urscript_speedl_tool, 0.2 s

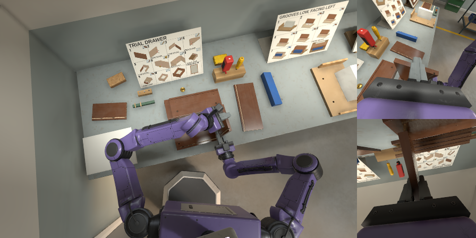R 209 1064 195, -25 7 97, -97 0 -25, 17. L 200 832 221, 76 57 32, 39 0 -92, 0. Base. Camera 2008, -1 97 24, 100 1 0

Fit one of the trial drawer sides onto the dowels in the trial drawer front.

speedl(in_tool([0.017, 0.000, 0.002, 0.00, 0.00, 0.00]), a=5) # right
rq_move(254) # right
speedl(in_tool([-0.009, 0.000, 0.012, 0.01, -0.04, 0.02]), a=5) # left
rq_move(255) # left
set_base([0.000, 0.000, 0.00])
